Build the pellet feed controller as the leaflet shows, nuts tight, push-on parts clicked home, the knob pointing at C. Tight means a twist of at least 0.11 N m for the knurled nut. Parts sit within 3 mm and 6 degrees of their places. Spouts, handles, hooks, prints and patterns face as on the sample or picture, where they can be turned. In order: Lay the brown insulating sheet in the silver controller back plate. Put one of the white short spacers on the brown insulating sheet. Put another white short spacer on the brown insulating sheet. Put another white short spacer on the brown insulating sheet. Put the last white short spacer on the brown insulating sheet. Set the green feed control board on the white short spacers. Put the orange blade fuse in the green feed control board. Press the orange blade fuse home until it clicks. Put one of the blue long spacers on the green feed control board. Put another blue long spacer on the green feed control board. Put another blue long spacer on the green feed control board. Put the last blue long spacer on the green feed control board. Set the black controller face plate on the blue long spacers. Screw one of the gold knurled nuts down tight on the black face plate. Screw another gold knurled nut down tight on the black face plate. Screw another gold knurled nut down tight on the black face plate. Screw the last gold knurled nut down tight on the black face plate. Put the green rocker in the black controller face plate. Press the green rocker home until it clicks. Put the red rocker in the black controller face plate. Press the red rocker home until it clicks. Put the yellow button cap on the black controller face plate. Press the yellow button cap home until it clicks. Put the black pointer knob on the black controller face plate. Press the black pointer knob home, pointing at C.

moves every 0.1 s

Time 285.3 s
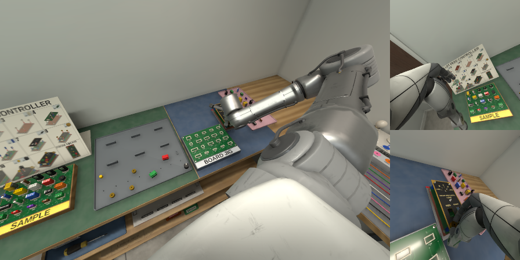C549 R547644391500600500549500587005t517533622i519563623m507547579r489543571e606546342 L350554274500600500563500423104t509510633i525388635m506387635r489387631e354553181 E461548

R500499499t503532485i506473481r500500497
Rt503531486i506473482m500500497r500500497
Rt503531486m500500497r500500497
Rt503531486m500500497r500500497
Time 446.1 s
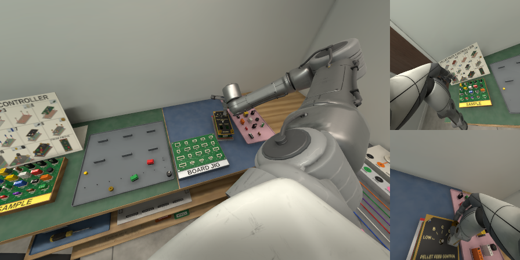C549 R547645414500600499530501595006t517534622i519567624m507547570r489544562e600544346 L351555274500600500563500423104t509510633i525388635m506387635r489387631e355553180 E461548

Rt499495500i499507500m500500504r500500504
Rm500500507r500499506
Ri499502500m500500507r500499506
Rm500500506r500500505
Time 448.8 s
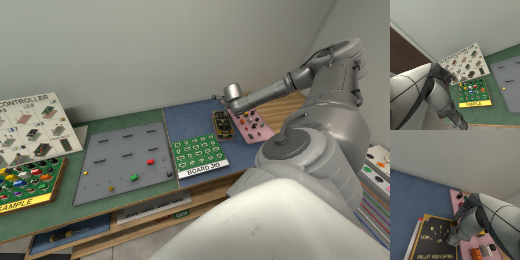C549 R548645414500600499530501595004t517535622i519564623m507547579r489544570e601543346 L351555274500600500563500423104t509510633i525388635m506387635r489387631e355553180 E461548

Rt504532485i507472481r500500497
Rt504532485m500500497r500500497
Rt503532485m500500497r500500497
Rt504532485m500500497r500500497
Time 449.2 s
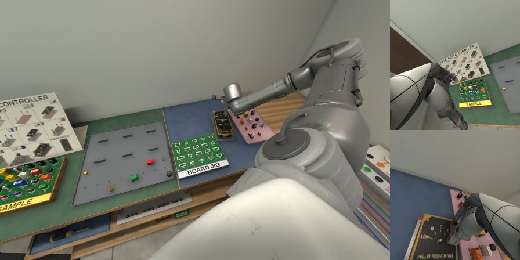C549 R548645414500600499530501595003t517536622i519564623m507547575r489544566e601543346 L351555274500600500563500423104t509510633i525388635m506387635r489387631e355553180 E461548

Rt504531485m500500497r500501497
R500499499501506500500t504531484m500500497r500501497
R500499499501518500500t504531484i507471480m500500497r500501497
R500499499501527500500t504531484m500500497
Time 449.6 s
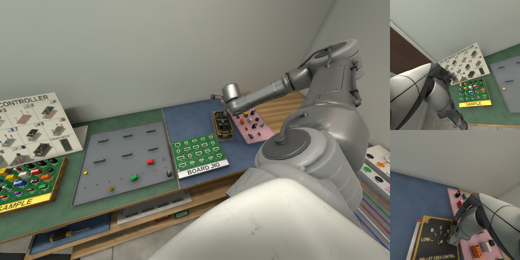C549 R548645414500600500541500591003t517536622i519564623m507547571r489545563e599545347 L350555274500600500563500423104t509510633i525388635m506387635r489387631e354553181 E461548

R500499499500530500500t504531485m500501497r500501498
R499499499500531500500t504532485
R500499500500531499500t503532485i506472481m500501499r499502499
R500499499500526499500t503531485
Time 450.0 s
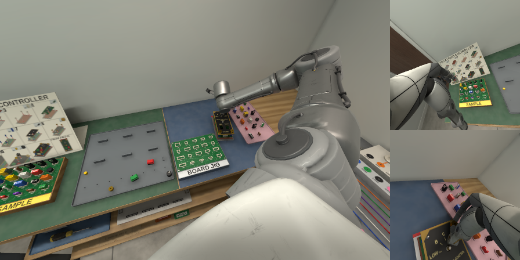C549 R548645414499600500576501565004t517536622i519564623m507548568r489546561e593550352 L351555274500600500563500423104t509510633i525388635m506387635r489387631e355553181 E461548

R500499499500514499500t503532484
Rt504532484m500501500
Rt504532484
Rt504532484
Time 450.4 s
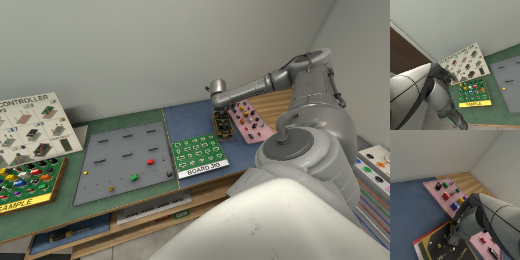C549 R548645414500600500583500556004t517536622i520564623m507549568r488547560e591551353 L351555274500600500563500423104t509510633i525388635m506387635r489387631e355553180 E461548

Rt502518493i503483491
Rt500502499i500498499m500499500
Rt500499500i499500500
Ri495502500
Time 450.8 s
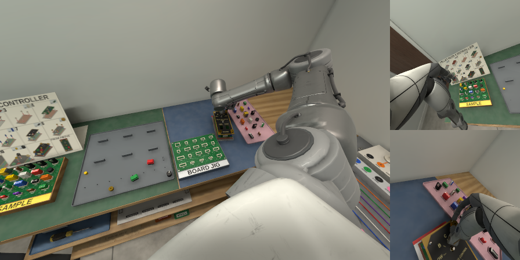C549 R548645414500600500583500555005t517535622i522565624m507548568r488547560e591552353 L351555274500600500563500423104t509510633i525388635m506387635r489387631e355553180 E461548

Rt500499500i499501500
Rt500499500i499501500
Rt500496500i499504500
R501499499t499494500i498507500m500499505r500498505
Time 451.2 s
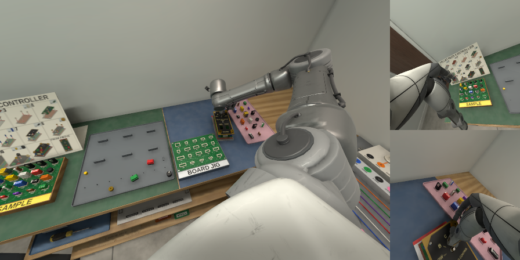C549 R548645414500600500583500555008t517533622i520567624m507548568r488547560e591552353 L351555274500600500563500423104t509510633i525388635m506387635r489387631e355553180 E461548

Ri497506499m500499506r501497507
Rt500498500i498503500m500500506r501497507
R500497499i499500500m500500507r500499506
R500494499m500500506r500500504
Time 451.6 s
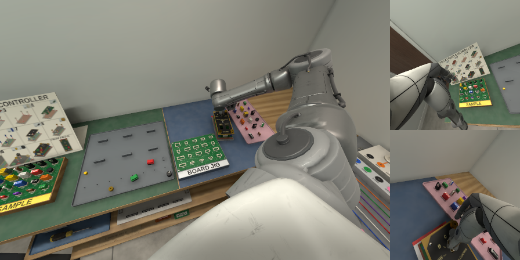C549 R548645414500600500583500555015t516529622i517573624m507547575r489544568e591551353 L351555274500600500563500423104t509510633i525388635m506387635r489387631e355553180 E461548

R500489499r500500503
R501485499m500500502
R501481499e500488499
R500479498
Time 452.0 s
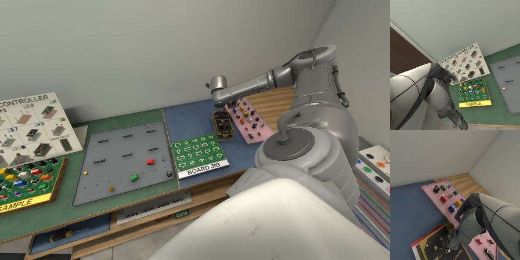C549 R549640414500600500583500555014t516529622i518573624m507547580r489544571e592548352 L351555274500600500563500423104t509510633i525388635m506387635r489387631e355553180 E461548

R500482499
R500490499
hold
hold
hold
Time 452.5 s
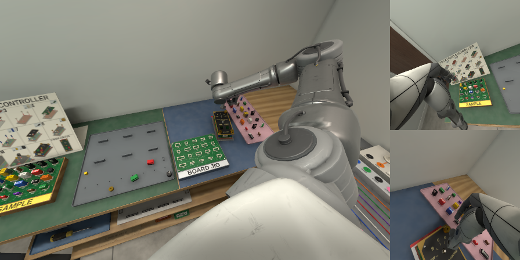C549 R548635414500600500583500555014t516529622i518573624m507547580r489544571e592546352 L351556274500600500563500423104t509510633i525388635m506387635r489387631e355553180 E461548

Re494494503
Re492489504
Re492486504
Re490485505
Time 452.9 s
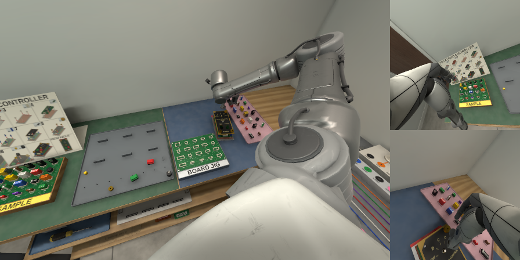C549 R548635414500600500583500555014t516529622i518573624m507547580r489544571e590541353 L351555274500600500563500423104t509510633i525388635m506387635r489387631e355553180 E461548

Re487485506
Re488486505
Re489486504
Re487487505
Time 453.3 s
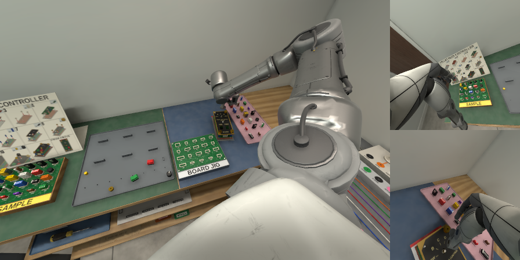C549 R549635414500600500583500555014t516529622i518573624m507547580r489544571e586534354 L351555274500600500563500423104t509510633i525388635m506387635r489387631e355553180 E461548

hold
hold
hold
hold
R488499493500495500500
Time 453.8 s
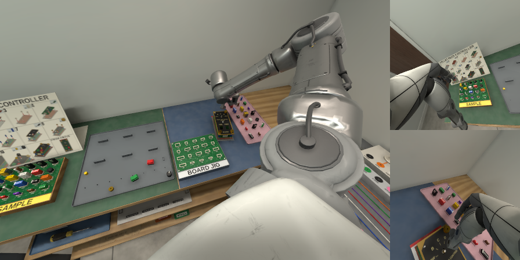C549 R548635414500600500583500555014t516529622i518573624m507547580r489544571e585532355 L351555274500600500563500423104t509510633i525388635m506387635r489387631e355553180 E461548

R474499486500488500500
R463500481500483500500e490500505
R457500478500480500500e486500507
R454499476500478501500e485501507
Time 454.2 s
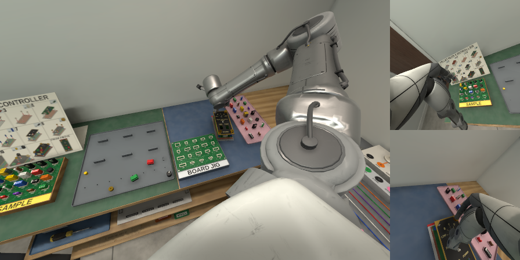C549 R534635407501600500568500573014t516529622i518573624m507547580r489544571e581532357 L351555274500600500563500423104t509510633i525388635m506387635r489387631e355553180 E461548

R454500476500478501500e486504507
R455500476500478501500e486506507
R455500475500478501500e483506508
R456500474500478501500e481505508
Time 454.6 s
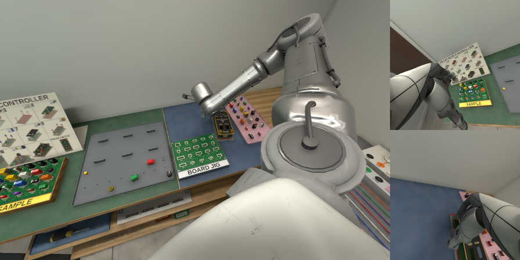C549 R514635397500600500541500591014t516529622i518573624m507547580r489544571e576534360 L351555274500600500563500423104t509510633i525388635m506387635r489387631e355553180 E461548

R456500473500478500500e481506508
R456500473500478500500e480507508
R457500473499478501500e478504508
R458500472499478501500
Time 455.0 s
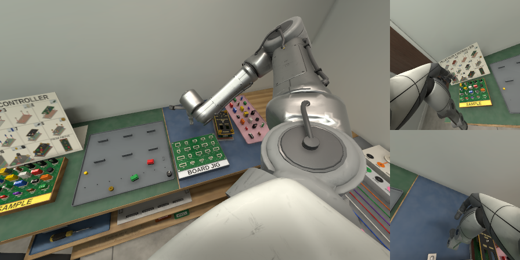C549 R495636386500600500509500600014t516529622i518573624m507547580r489544571e567536363 L351556274500600500563500423104t509510633i525388635m506387635r489387631e355553180 E461548

R459500472500478501500
R459501471500478501500e475507506
R460500470500478501500e473505505
R460500470500478500500e473506505
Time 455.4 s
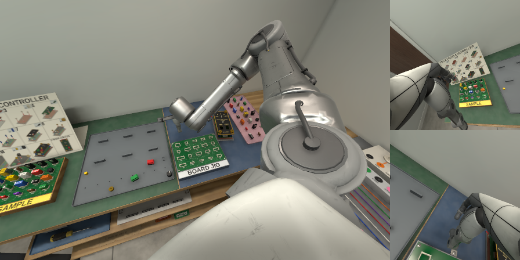C549 R477636373500600500476500597014t516529622i518573624m507547580r489544571e557538366 L351556274500600500563500423104t509510633i525388635m506387635r489387631e355553180 E461548

R461500469499478500500e472505504
R462500468499479501500e471504503
R463500468499479501500e471505502
R464500467500478501500e473505502
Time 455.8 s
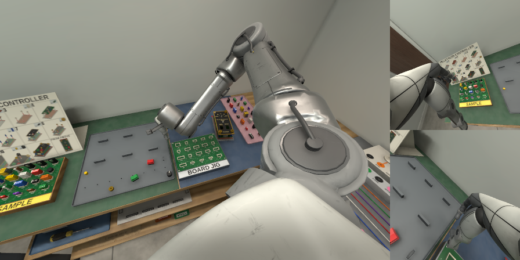C549 R460637360500600500446500584014t516529622i518573624m507547580r489544571e545540367 L351555274500600500563500423104t509510633i525388635m506387635r489387631e355553180 E461548

R465499466500478501500e472503501
R465500465499478501500e469502499
R465500464499478501500
R467500463500478500500
